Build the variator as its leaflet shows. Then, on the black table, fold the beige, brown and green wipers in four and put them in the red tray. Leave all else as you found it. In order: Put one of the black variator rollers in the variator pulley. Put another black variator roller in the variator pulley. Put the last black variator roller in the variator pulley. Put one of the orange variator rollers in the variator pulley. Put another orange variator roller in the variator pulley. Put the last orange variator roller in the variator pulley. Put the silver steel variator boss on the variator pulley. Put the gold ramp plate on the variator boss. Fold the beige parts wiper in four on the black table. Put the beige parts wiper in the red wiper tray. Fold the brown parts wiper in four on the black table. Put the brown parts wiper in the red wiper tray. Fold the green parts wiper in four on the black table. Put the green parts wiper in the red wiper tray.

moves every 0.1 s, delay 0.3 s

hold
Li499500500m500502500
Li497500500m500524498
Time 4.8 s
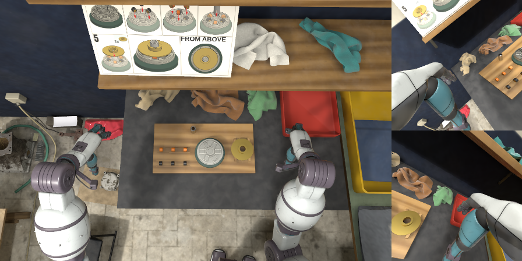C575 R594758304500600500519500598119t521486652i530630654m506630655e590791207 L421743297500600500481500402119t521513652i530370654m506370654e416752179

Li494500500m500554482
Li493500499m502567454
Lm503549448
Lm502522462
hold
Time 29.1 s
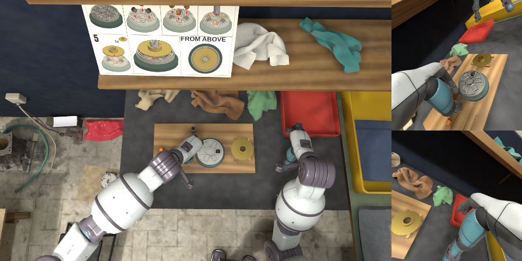C575 R593758304500600500519500598119t521486652i530630654m506630655e590791207 L501775302500600501440500420012t521465653i523418655m509446593e404716201

L481501494500515499500e500519483
L480500493499516500500e501519486
L480502493499517500500e501513490
L482503494499518500500
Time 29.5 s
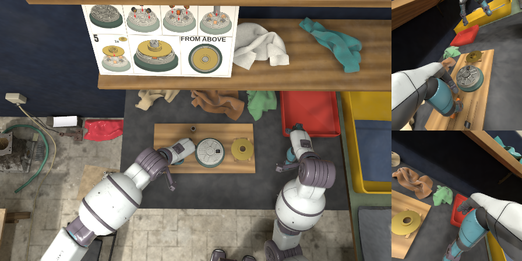C575 R594758304500600500519500598119t521486652i530630654m506630655e590791207 L494776299500600501426501433012t521465653i523418655m509446593e401707197

L484503494499518500500
L486503494499518501500
L488503496499517501500
L490503497499517501500
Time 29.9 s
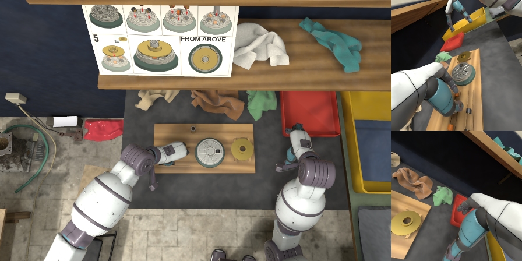C575 R594758304500600500519500598119t521486652i530630654m506630655e590791206 L486776297501600501412501453012t521465653i523418655m509446593e402714192

L494503497499517501500
L496504498499517500500e500481519
L498510499499515500500
L498517500500512500500
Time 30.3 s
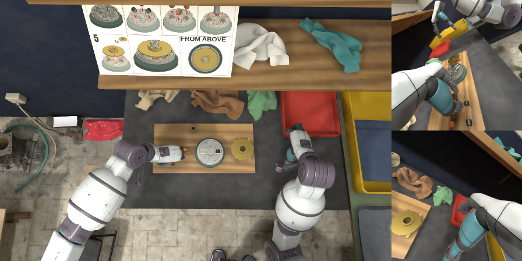C575 R593758304500600500519500598119t521486652i530630654m506630655e590791206 L481778295500600500403500475012t521465653i523418655m509446593e402713194

L500519500500508500500
L500517500500506500500
L500511500
L500507500500502501500
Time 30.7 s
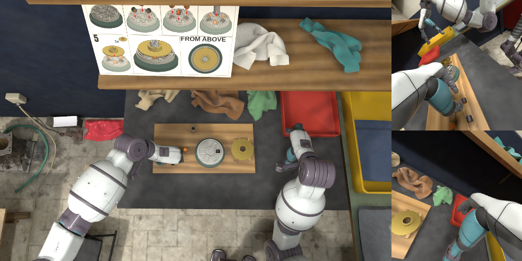C575 R594758304500600500519500598119t521486652i530630654m506630655e590791207 L481782295500600500400500495012t521465653i523418655m509446593e402709200

hold
hold
hold
L500502499
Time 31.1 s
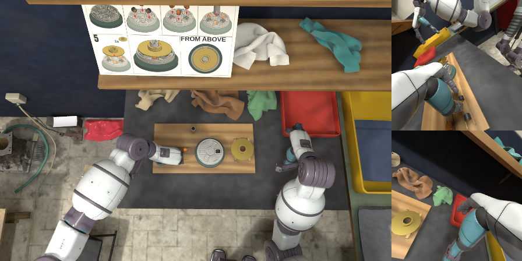C575 R594758304500600500519500598119t521486652i530630654m506630655e590791207 L481786295500600500400500500012t521465653i523418655m509446593e404716201

L500504499
L501507500
L501509500
L500508500
L499506500
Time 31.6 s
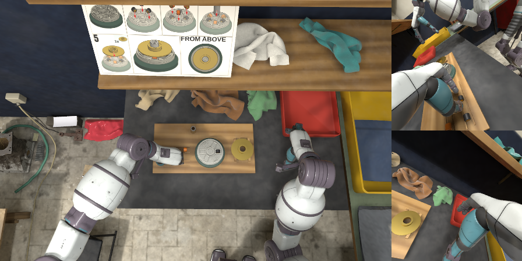C575 R594758304500600500519500598119t521486652i530630654m506630655e590791207 L481787295500600500400500499012t521465653i523418655m509446593e404716201

hold
L500502500
hold
Lt500495500i500503500
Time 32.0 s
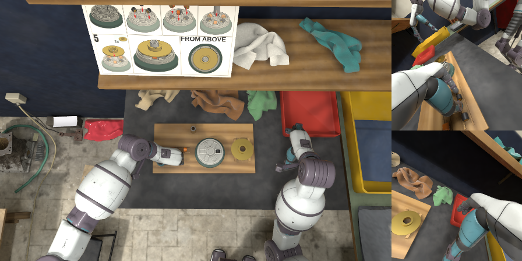C575 R594758304500600500519500598119t521486652i530630654m506630655e590791207 L481790295500600500400500499012t521465653i523418655m509446593e404718201

Lt500494500i501505500
Lt500494500
Lt500495500i501505500
Lt500495500i500505500
Lt500495500i500505500
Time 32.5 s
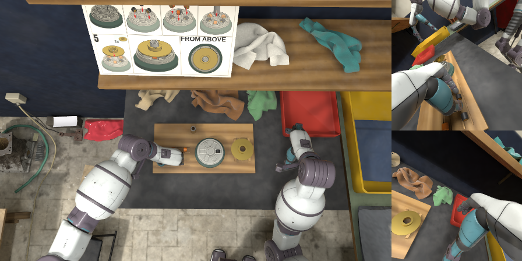C575 R594758304500600500519500598119t521486652i530630654m506630655e590791207 L481791295500600500400500499008t521462654i523421655m509446593e405719201

Lt500499500i500501500
Lt500496498i500504498m500500499
Lt500492497i501507497m500500496
Lt501490497i502509497
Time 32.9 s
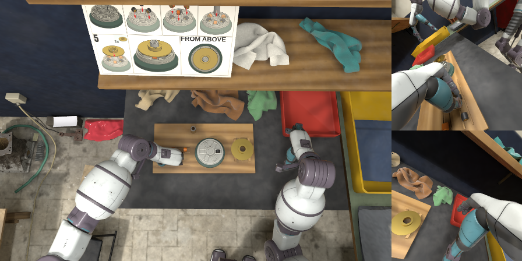C575 R594758304500600500519500598119t521486652i530630654m506630655e590791207 L481791295500600500400500499001t521457654i524425655m509446593e405719201

Lm500500496
Li501508498m500500496
Lm500500496
Lm500500496
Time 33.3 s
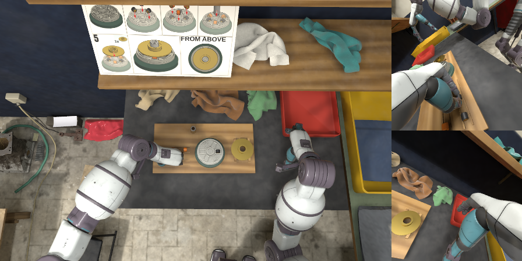C575 R594758304500600500519500598119t521486652i530630654m506630655e590791207 L481791295500600500400500499000t521456653i524426654m509446589e405719201

hold
Lm500500496
hold
Lm500500496
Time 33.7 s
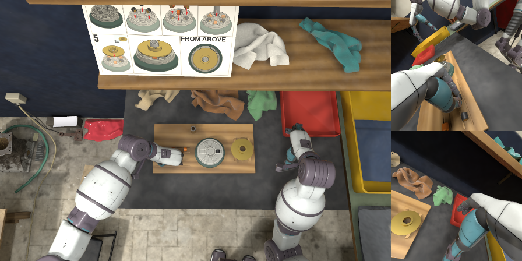C575 R594758304500600500519500598119t521486652i530630654m506630655e590791207 L481791295500600500400500499000t521456653i524426655m509445585e405719201

L500498500
L500494500m500499498e498493500
L501485501500499500500e497486502
L503477502500496500500
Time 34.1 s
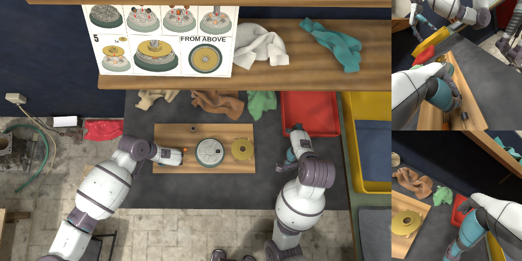C575 R594758304500600500519500598119t521486652i530630654m506630655e590791207 L481791295500600500400500499000t521456653i524426655m509445581e405719201

L510471505500492499500
L518473508500488499500
L527481514500486500500
L533491518500484500500
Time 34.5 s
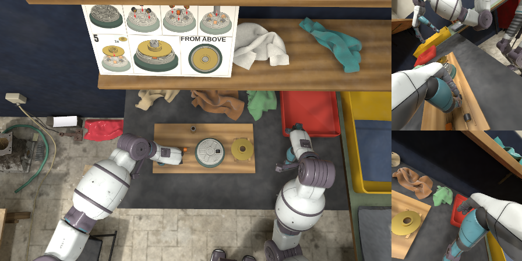C575 R593758304500600500519500598119t521486652i530630654m506630655e590791207 L481785295499600500400499497000t521456653i524426655m509444579e403714201

L540497521500484499500
L543498522500483499500
L543499521501483500500
L540499520501483500500
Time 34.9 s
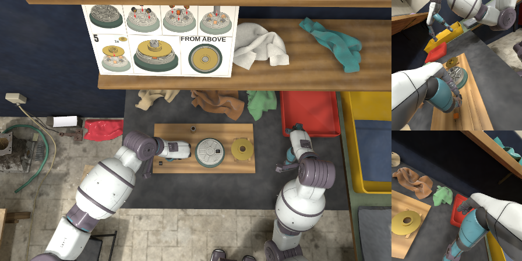C575 R594758304500600500519500598119t521486652i530630654m506630655e590791207 L491778300499600500402499479000t521456653i524426655m509444579e405715204

L532499516501485500500
L524500512501487500500
L517504508501491500500
L513507506501494499500
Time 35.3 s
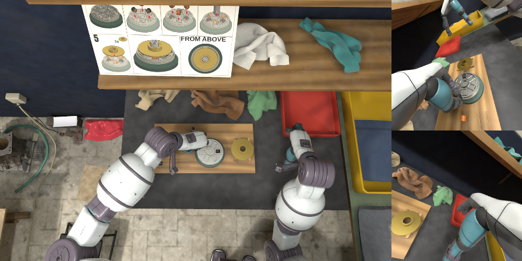C575 R594758304500600500519500598119t521486652i530630654m506630655e590791207 L507777308500600499410499457000t521456653i524426655m509444579e412730213

L507508504501496500500
L504507502
L501505500501499500500
hold
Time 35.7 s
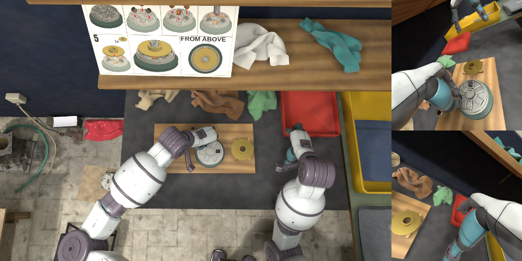C575 R594758304500600500519500598119t521486652i530630654m506630655e590791207 L515778312500600499417500444000t521456653i524426655m509444579e417737217

L500501500
hold
hold
hold
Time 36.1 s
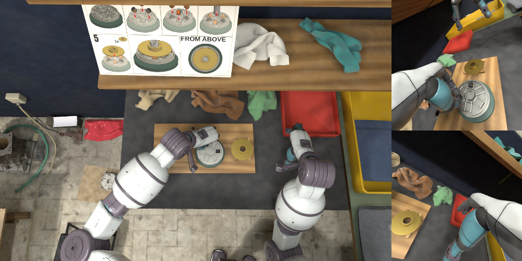C575 R594758304500600500519500598119t521486652i530630654m506630655e590791207 L516780313500600500418500442000t521456653i524426655m509444579e418739217

hold
L500501500
L500502500
L501504500
L500504500
L500504500t502492497
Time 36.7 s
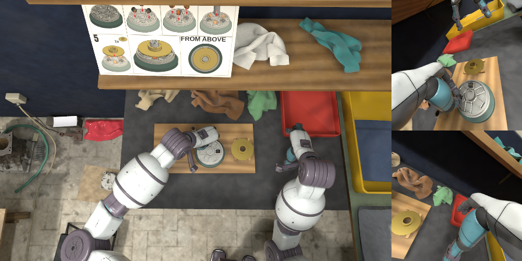C575 R594758304500600500519500598119t521486652i530630654m506630655e590791207 L516780313500600500418500443000t521456653i524426655m509444579e418739217

L500503500
hold
L500501500
hold
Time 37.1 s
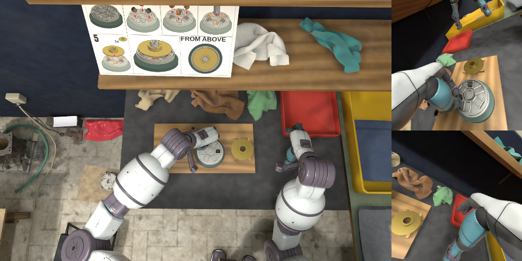C575 R594758304500600500519500598119t521486652i530630654m506630655e590791207 L516782313500600500418500443000t521456653i524426655m509444579e418739217

hold
hold
Lt501496499i501504499
Lt500500501i500501500
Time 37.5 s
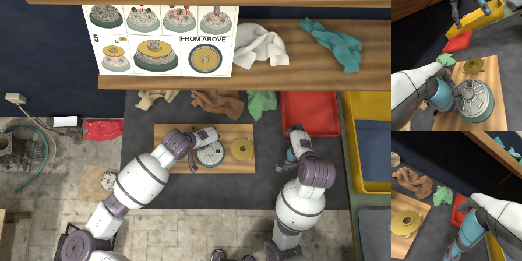C575 R594758304500600500519500598119t521486652i530630654m506630655e590791207 L516782313500600500418500443000t521456653i524426655m509444579e418740217

Lt500501500i500499500
hold
Lt500500499i500499500
Lt500501500i500499500
Lt500503500i499497500
hold
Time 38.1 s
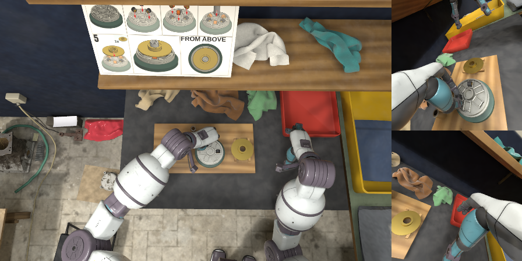C575 R594758304500600500519500598119t521486652i530630654m506630655e590791207 L516782313500600500418500443002t521458653i524425655m509444579e418740217

Lt500503500m500500502
Lm500501509
L500499500m500501506
L500497500t500501500m500503506
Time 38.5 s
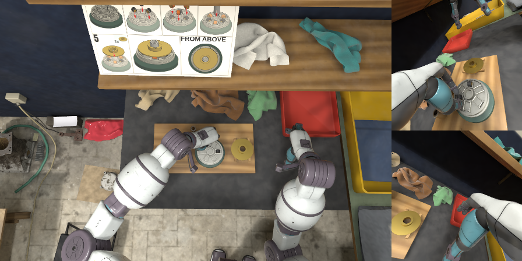C575 R594758304500600500519500598119t521486652i530630654m506630655e590791207 L516782313500600500418500443005t521460653i523423655m509444579e418740217

L500493500m500502505
L500488500
L500488500
L500493500m500499502
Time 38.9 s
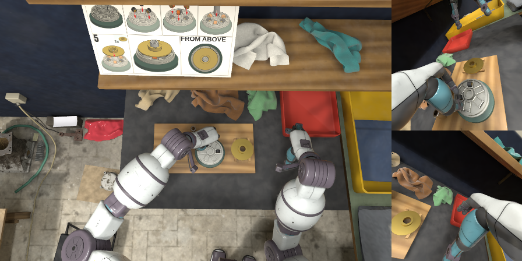C575 R594758304500600500519500598119t521486652i530630654m506630655e590791207 L516782313500600500418500443007t521461653i523422655m509446586e418739217

hold
Lm499499502
Lm499499502
L499499500t501502500i500498500
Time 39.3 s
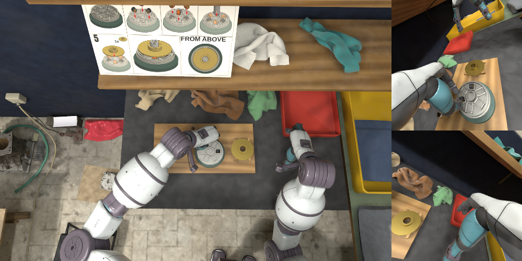C575 R594758304500600500519500598119t521486652i530630654m506630655e590791207 L516778313500600500418500442006t521462653i523422655m509448590e418738217

L493496497500502500500t501504500i500497500m500499501
L484493494500505500500t500503500
L472493490500508500500
L463495486499511500500
L455498483499513500500
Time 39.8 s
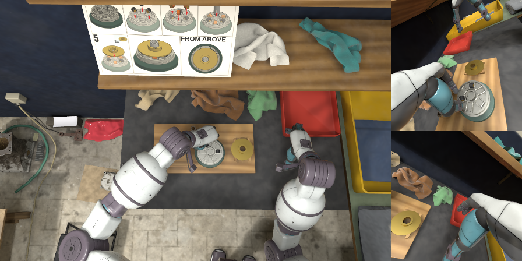C575 R594758304500600500519500598119t521486652i530630654m506630655e590791207 L515777312500600500417500444011t522464653i523420655m508446593e417737217

L452500482499513500500
L457501485500511500500
L465501487499509500500
L470502489499508500500e489443494
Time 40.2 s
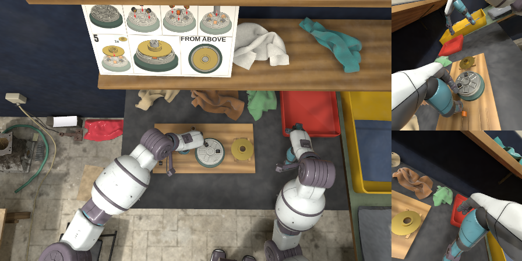C575 R593758304500600500519500598119t521486652i530630654m506630655e590791207 L499775306500600500409500458012t521465653i523419655m508446593e409724209

L471502489499508500500e493422502
L468501489500509500500e498416507
L466501489500509500500
L467501488500510500500
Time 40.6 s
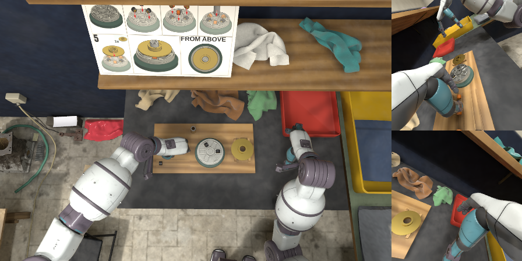C575 R593758304500600500519500598119t521486652i530630654m506630655e590791206 L486776301500600500405500470012t521465653i523419655m508446593e402704203

L469503488499512500500
L477505491499512500500
L486507495499511501500
L495512498499508501500
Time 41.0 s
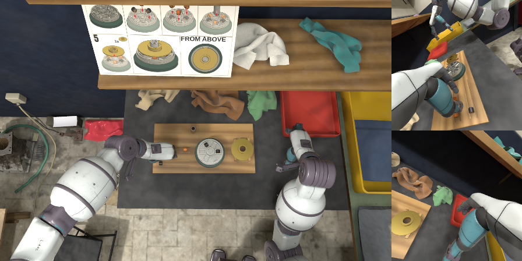C575 R594758304500600500519500598119t521486652i530630654m506630655e590791206 L473776297500600501402500483012t521465653i523419655m508446593e402676205

L499517499499506501500
L500520499
L500517500500502500500
L500512500
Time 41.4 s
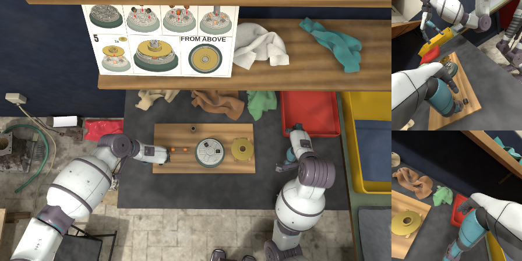C575 R594758304500600500519500598119t521486652i530630654m506630655e590791206 L468780295500600500400500496012t521465653i523419655m508446593e402679204

L500507500500501500500
L500503500
hold
hold
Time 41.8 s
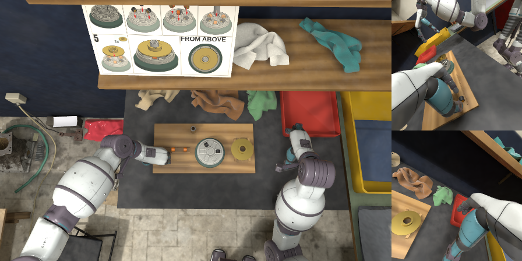C575 R593758304500600500519500598119t521486652i530630654m506630655e590791206 L468786295500600500400500499012t521465653i523419655m508446593e401689204

hold
L500502500
L500504500
L500507500
L500509500
L500508500
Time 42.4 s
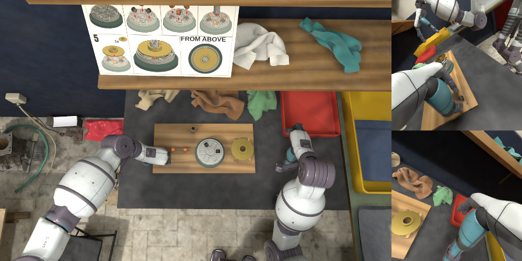C575 R594758304500600500519500598119t521486652i530630654m506630655e590791206 L468787295500600500400500499012t521465653i523419655m508446593e401691204

L500506500
L500503500
L500502500
hold
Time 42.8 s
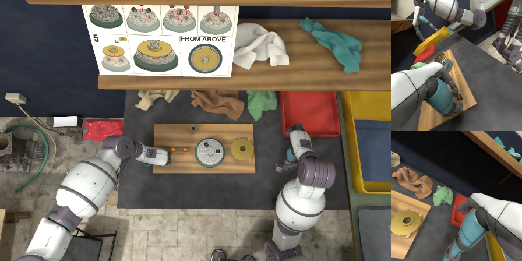C575 R594758304500600500519500598119t521486652i530630654m506630655e590791206 L468790295500600500400500499012t521465653i523419655m508446593e401694204

Lt500497500i500504500
Lt500495500i500505500
Li500505500
Lt500496500i501506500
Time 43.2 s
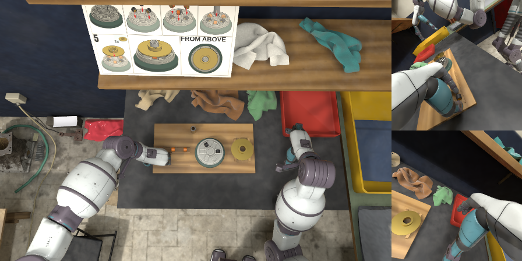C575 R594758304500600500519500598119t521486652i530630654m506630655e590791206 L468791295500600500400500499012t521465653i523419655m508446593e401695204

Lt500497500i501506500
Lt500497500i501506500
Lt500499500
Lt500498499i500504498m500500499
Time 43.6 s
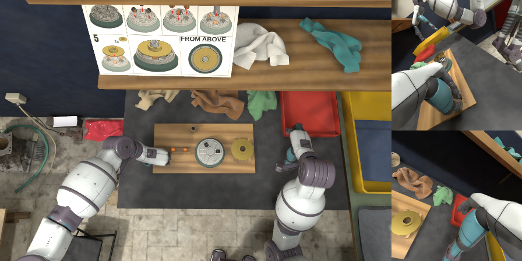C575 R594758304500600500519500598119t521486652i530630654m506630655e590791206 L468791295500600500400500499004t521460653i524424655m508446593e401695204

Lt501494498i501506497m500500496
Lt501491497i501508497
Lm500500496
Lm500500496
